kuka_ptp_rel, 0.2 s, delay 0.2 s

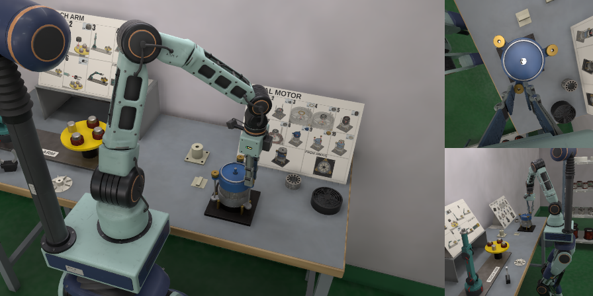R joints -2 20 -55 118 20 52 -149, 310 -290 175, 0 -1 -100, 100 -9 0, 23. Torso joints 384. Base. Camera -639 -455 1057, 75 21 -63, 29 -96 3

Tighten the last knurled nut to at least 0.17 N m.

PTP_REL {A1 -3.14, A2 1.71, A3 -4.14, A4 -0.03, A5 2.48, A6 0.79, A7 19.09}
GRIP(13.6)
